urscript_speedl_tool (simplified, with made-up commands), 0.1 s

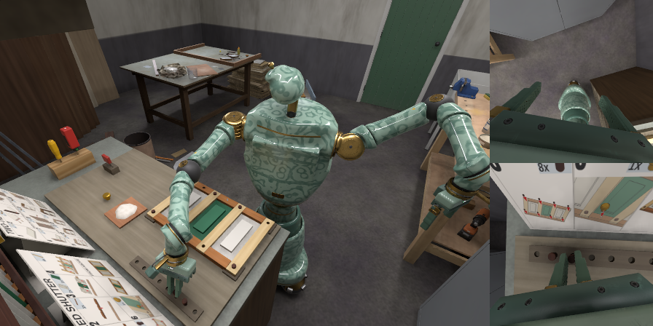R -204 765 355, -11 94 -32, -94 0 33, 14. L 629 610 512, 0 100 0, -91 0 -42, 110. Base. Camera 827, 1 61 80, 100 -1 0

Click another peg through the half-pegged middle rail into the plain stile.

right: speedl(in_tool([-0.058, 0.001, -0.138, 0.00, 0.00, 0.00]), a=5)
right: rq_move(241)
left: speedl(in_tool([0.000, 0.000, 0.000, 0.00, 0.00, 0.00]), a=5)
left: rq_move(0)
set_base([0.000, 0.000, 0.00])
